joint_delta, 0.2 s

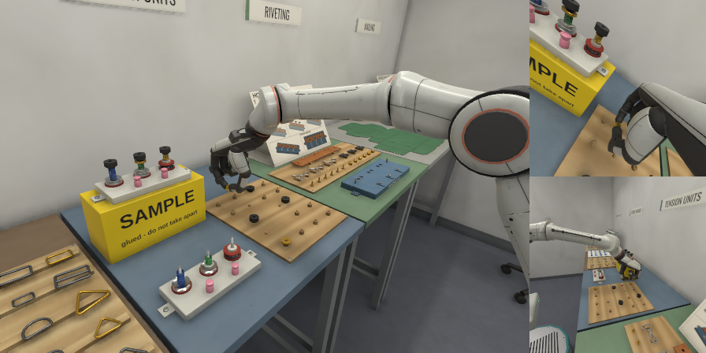R joints 24 29 73 -6 48 -23, 758 -266 53, 0 0 -100, 96 -29 0, 0, tips 25 50 154, 26 80 157, 9 62 94, -14 58 83, -31 58 75. Torso joints 334. Camera 369 363 441, 37 -83 -42, -90 -43 5

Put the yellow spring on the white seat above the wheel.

R487444570493486521501t501503499i500497499m500502498r499502498l500500499
